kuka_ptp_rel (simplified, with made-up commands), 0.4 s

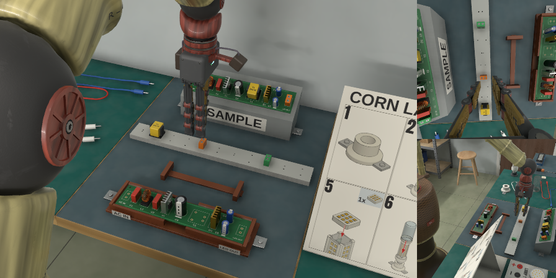R joints -20 37 21 68 0 54 -82, 694 247 943, -2 0 -100, -98 -22 2, 30. Torso joints 251. Camera 54 -182 1520, 66 41 -63, 55 -84 2

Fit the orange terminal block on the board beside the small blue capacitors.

PTP_REL {A1 0.08, A2 1.68, A3 -0.08, A4 -1.37, A5 0.00, A6 -0.27, A7 -0.07}
